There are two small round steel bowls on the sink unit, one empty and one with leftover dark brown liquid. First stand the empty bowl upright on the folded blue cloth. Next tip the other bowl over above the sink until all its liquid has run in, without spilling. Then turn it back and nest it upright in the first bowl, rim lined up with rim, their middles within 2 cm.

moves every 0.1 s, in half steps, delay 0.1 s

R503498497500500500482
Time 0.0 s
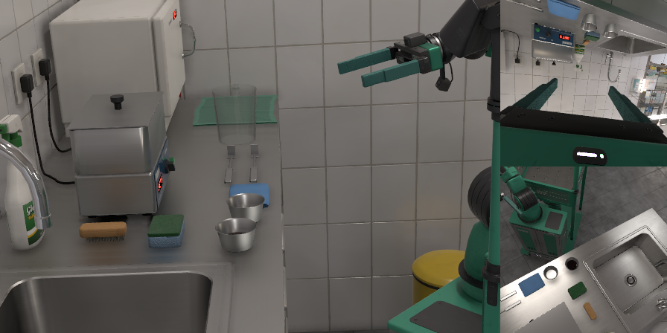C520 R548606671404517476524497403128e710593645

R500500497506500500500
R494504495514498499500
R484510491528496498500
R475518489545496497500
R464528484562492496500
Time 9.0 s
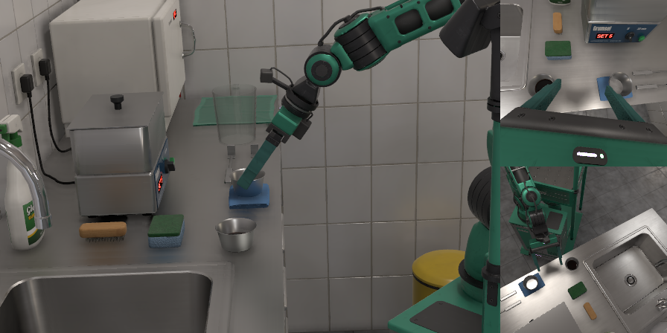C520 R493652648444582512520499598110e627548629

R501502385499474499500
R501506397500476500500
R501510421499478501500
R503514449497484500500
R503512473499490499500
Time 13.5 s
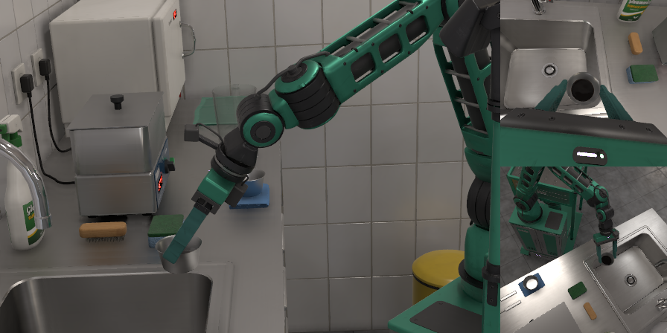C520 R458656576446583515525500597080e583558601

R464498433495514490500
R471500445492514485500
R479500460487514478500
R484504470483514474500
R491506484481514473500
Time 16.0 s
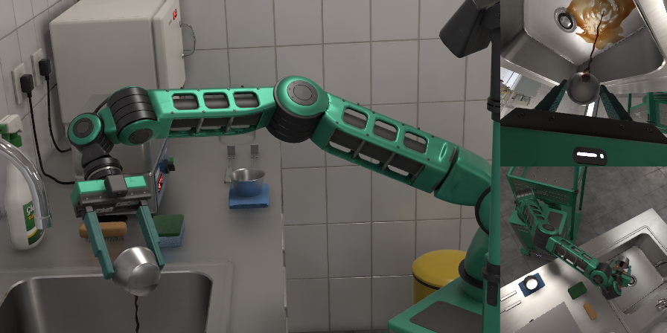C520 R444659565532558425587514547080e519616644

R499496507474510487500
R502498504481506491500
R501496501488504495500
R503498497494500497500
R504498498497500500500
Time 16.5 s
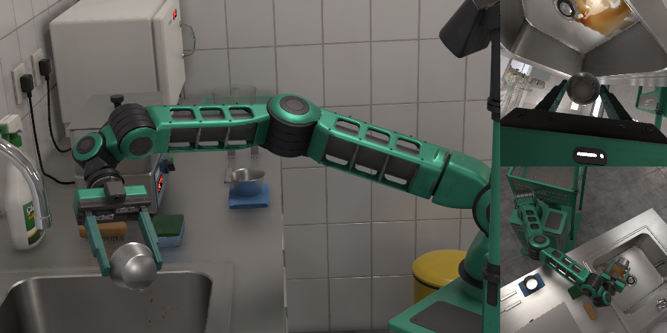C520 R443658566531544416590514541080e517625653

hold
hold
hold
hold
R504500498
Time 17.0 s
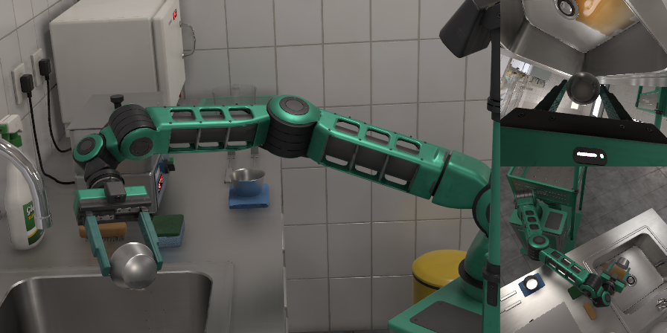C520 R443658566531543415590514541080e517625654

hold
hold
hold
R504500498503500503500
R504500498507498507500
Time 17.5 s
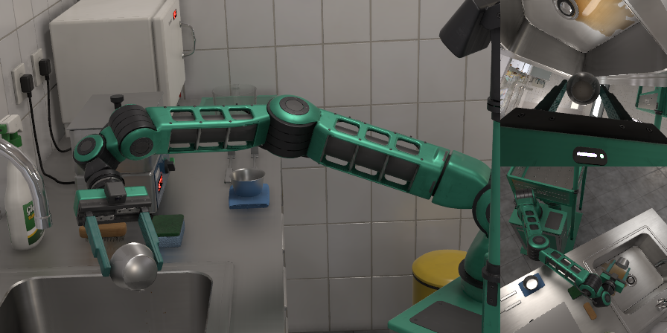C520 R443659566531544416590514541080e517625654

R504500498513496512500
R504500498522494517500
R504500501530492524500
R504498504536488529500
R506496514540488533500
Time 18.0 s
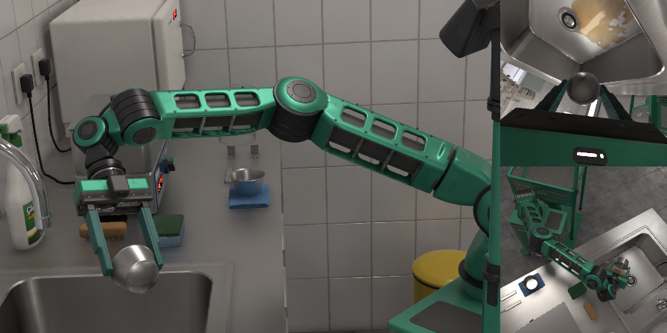C520 R443659567525569432582521552080e522610645

R513490525542488534500
R518484543542488537500
R524478557540488536500
R531470573540488533500
R538468587540488533500
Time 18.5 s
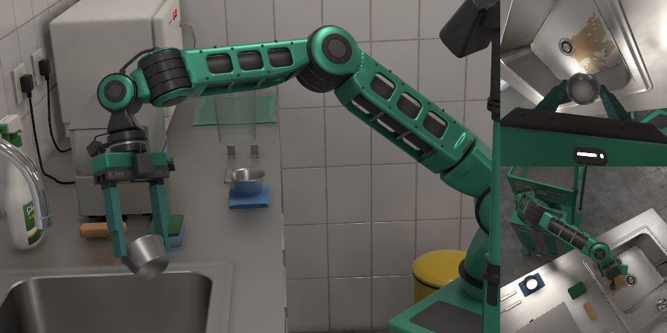C520 R448655580507592460569524568080e540583638

R544464601542488534500
R546470611542488534500
R547476612541488532500
R551480618543488533500
R549488613542488534500
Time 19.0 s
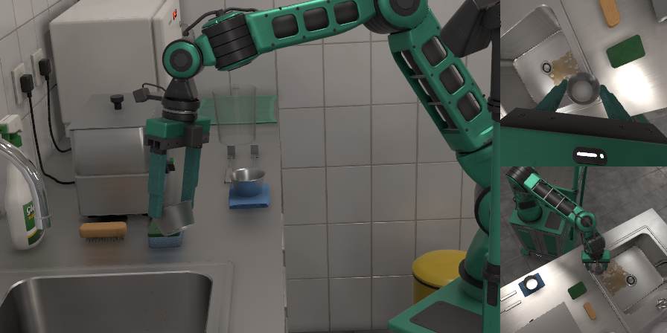C520 R459648609478597495554516583080e573559633

R549494613540488533500
R550496615537490530500
R549496613531492525500
R550496612525494520500
R550498612519496514500
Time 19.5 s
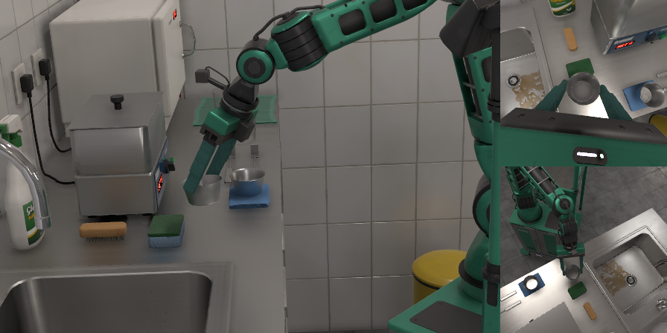C520 R471647640452586520543503590080e602550629

R552496613510498509500
R550496609504498504500
R552496610
R548498605503500500500
R544498595
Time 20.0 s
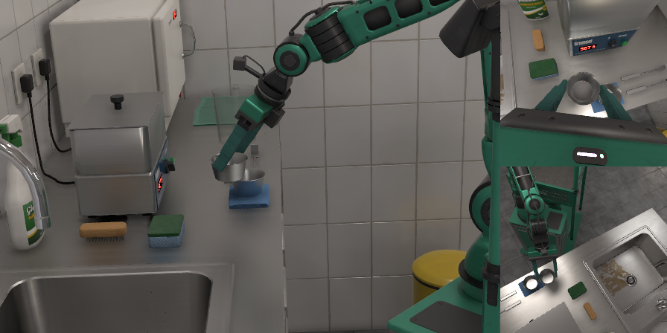C520 R484647671448582524541500591080e614549627

R539500580
R530506562
R522514544
R513518525
R506514511
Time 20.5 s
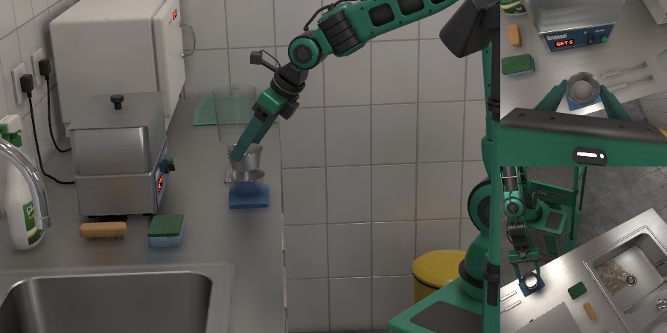C520 R490650686448582524542500591080e615548628

R503508500
hold
hold
hold
hold
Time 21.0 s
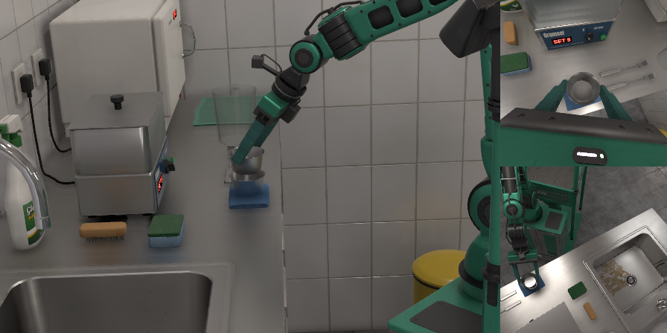C520 R491652687448582524542499591080e614549629

hold
R500496500
hold
hold
R500496497
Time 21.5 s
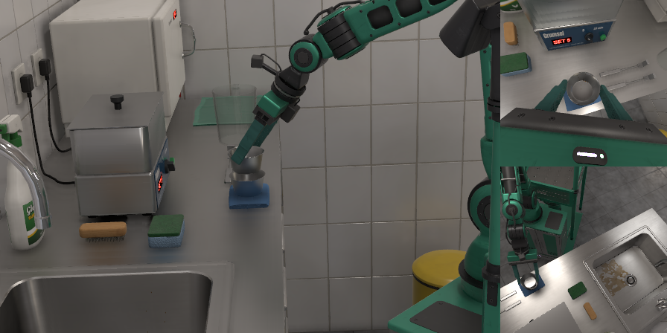C520 R490651687448582524542499591080e614549629

hold
hold
R503502497
R503508497
R501516499
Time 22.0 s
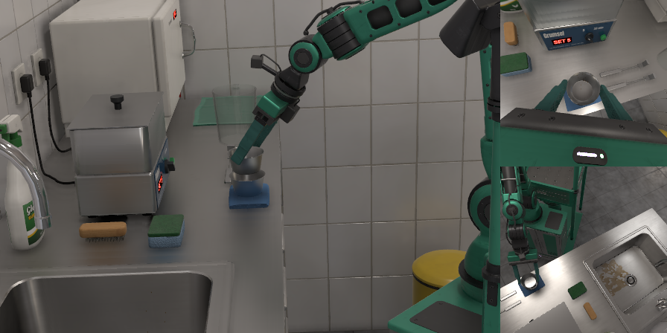C520 R490652687448582524542499591080e614549629

R501520499
R503526497
R503526497
R501522499
R501516499
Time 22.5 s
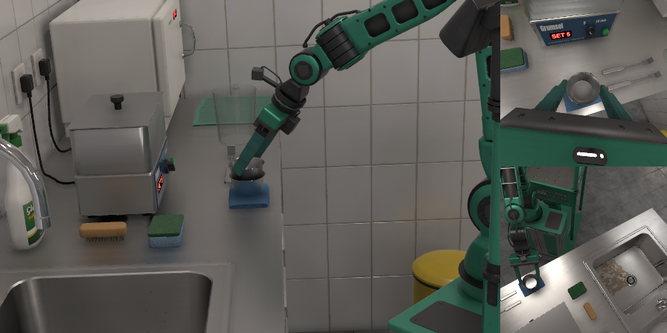C520 R490659687448582524542499591080e611549631

R503510497
R503506497
R503508497499500499500
hold
hold
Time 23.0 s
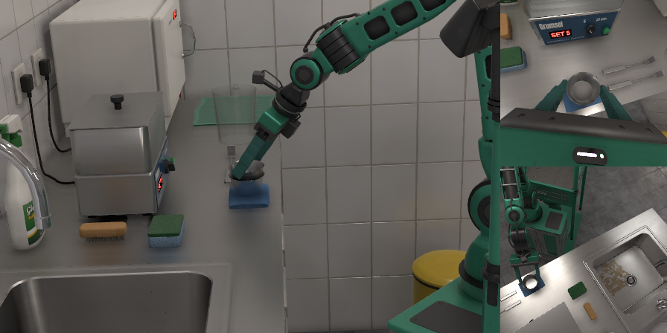C520 R490660687448582524542500591080e611549631

R503506497499500499530
hold
hold
hold
hold
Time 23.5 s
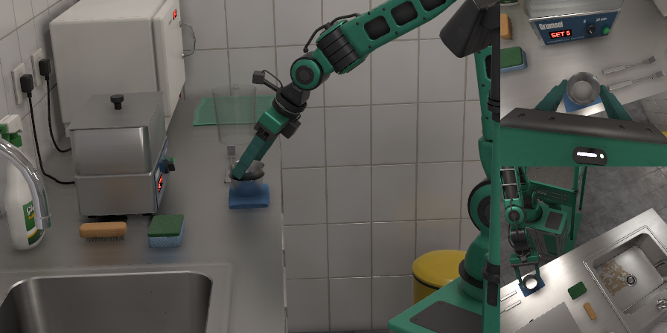C520 R490661686448582524542500591106e610549632

R501496499
R504484498
R510472495
R516450491
R526428486
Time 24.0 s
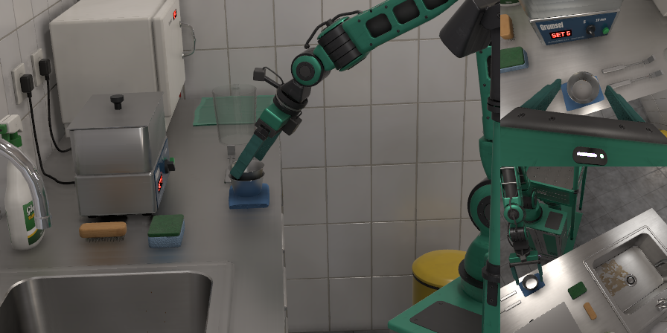C520 R493654686448582524542500591110e614549629

R539414481
R544408478
R541420478
R536438481
R525458487
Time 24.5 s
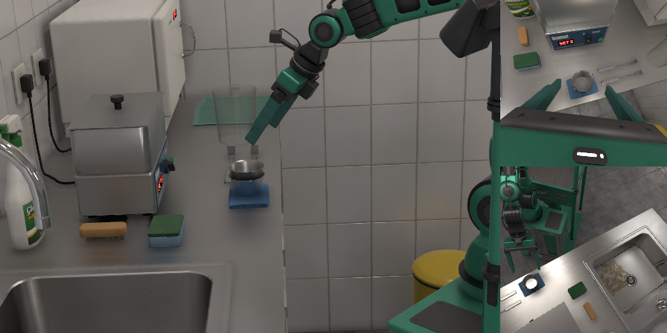C520 R502635681448582524542500591110e630549617

R516472491
hold
R504494496
hold
hold
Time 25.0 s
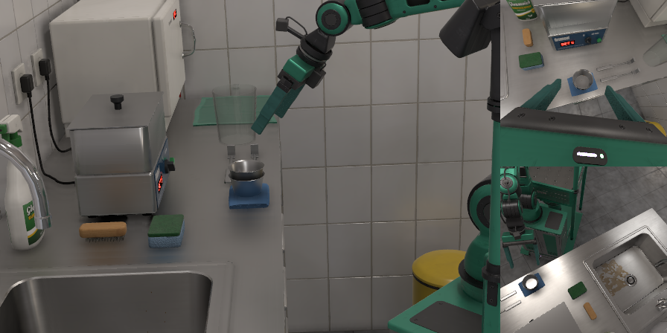C520 R504632680448582524542500591110e632549615

R501498499
hold
hold
hold
hold
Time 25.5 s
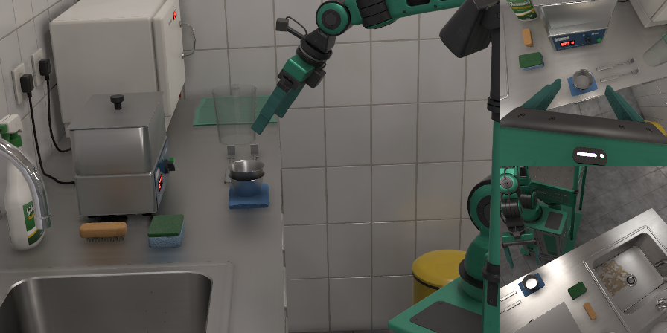C520 R504632680448582524542500591110e632549615

hold
hold
hold
hold
hold
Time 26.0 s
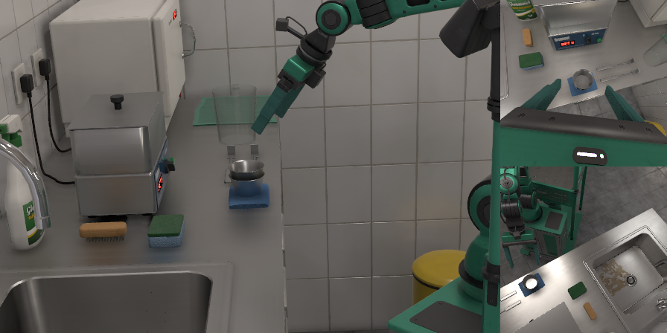C520 R504632680448582524542500591110e632549615

hold
hold
hold
hold
hold
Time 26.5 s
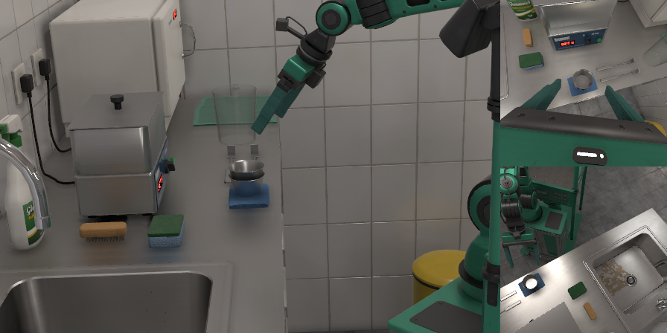C520 R504632680448582524542500591110e632549615

done
